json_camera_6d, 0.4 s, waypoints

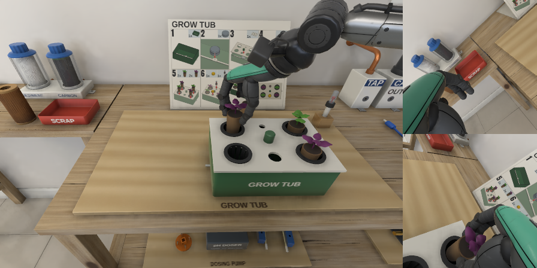R 76 -45 443, -6 77 63, -63 -52 58, 29, tips 15 24 124, 24 68 126, 6 68 125, -10 42 57, -22 41 53. L -418 -40 285, -3 77 63, -7 63 -77, 68, tips 15 -5 124, 24 -88 126, 6 -88 125, -10 -40 66, -22 -39 59. Base. Head -6 29. Camera 390, 2 -77 -63
{"right": {"position": [0.076, -0.045, 0.443], "rotation": [-0.778, 0.360, -0.515, -0.625, -0.520, 0.582], "gripper": 0.029, "thumb": [0.015, 0.024, 0.124], "index": [0.024, 0.068, 0.126], "middle": [0.006, 0.068, 0.125], "ring": [-0.010, 0.042, 0.057], "little": [-0.022, 0.041, 0.053]}, "left": {"position": [-0.418, -0.040, 0.285], "rotation": [0.997, 0.070, -0.037, -0.073, 0.632, -0.772], "gripper": 0.068, "thumb": [0.015, -0.005, 0.124], "index": [0.024, -0.088, 0.126], "middle": [0.006, -0.088, 0.125], "ring": [-0.010, -0.040, 0.066], "little": [-0.022, -0.039, 0.059]}, "base": [0.000, 0.000, 0.000], "head": [-0.099, 0.500]}

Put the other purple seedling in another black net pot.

{"right": {"position": [0.075, -0.029, 0.457], "rotation": [-0.778, 0.360, -0.515, -0.625, -0.520, 0.582], "gripper": 0.015, "thumb": [0.015, 0.026, 0.124], "index": [0.024, 0.067, 0.126], "middle": [0.006, 0.067, 0.125], "ring": [-0.010, 0.043, 0.057], "little": [-0.021, 0.041, 0.053]}, "left": {"position": [-0.418, -0.040, 0.285], "rotation": [0.997, 0.070, -0.037, -0.073, 0.631, -0.772], "gripper": 0.068, "thumb": [0.015, -0.006, 0.124], "index": [0.024, -0.088, 0.126], "middle": [0.006, -0.087, 0.125], "ring": [-0.010, -0.040, 0.066], "little": [-0.021, -0.039, 0.059]}, "base": [0.000, 0.000, 0.000], "head": [-0.098, 0.500]}
